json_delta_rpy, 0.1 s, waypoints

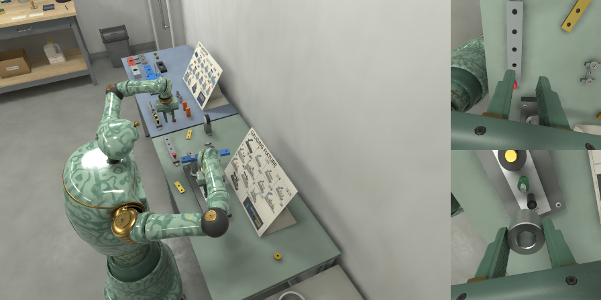R 428 -120 169, 0 -1 -100, 98 -18 0, 39. L 385 377 212, 0 -1 -100, 98 -18 0, 27. Base. Camera 182 -898 1252, 26 65 -71, 92 -39 -2

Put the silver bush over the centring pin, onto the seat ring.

{"right": {"position": {"x": 8.9, "y": 72.3, "z": -20.0}, "rotation": {"roll": 0.3, "pitch": -0.4, "yaw": -0.1}, "grip": 0.26}, "left": {"position": {"x": -0.1, "y": 0.0, "z": -0.7}, "rotation": {"roll": -0.2, "pitch": 0.1, "yaw": -0.5}}, "base": {"forward": -0.2, "left": -0.1, "turn_left": 0.0}}
